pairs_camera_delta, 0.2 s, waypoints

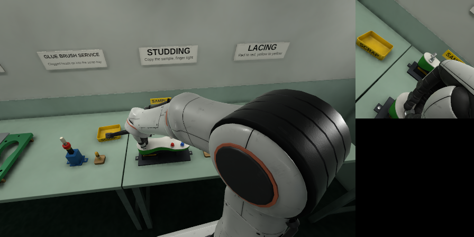R -165 120 787, 0 75 66, -19 -65 73, 3, tips 20 53 176, 34 76 179, 8 77 177, -14 61 79, -31 60 72. Base. Camera 761, 0 -75 -67

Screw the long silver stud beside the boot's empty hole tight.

position x=+0 y=+0 z=+1 rotation rx=+0.0 ry=+11.9 rz=+10.2 grip=-3 thumb thumb_x=+3 thumb_y=+10 thumb_z=-3 index index_x=-2 index_y=-7 index_z=-3 middle middle_x=+0 middle_y=-3 middle_z=-1 ring ring_x=+0 ring_y=+0 ring_z=+0 little little_x=+1 little_y=+0 little_z=+0 | base forward=+0 left=+0 turn_left=+0.0
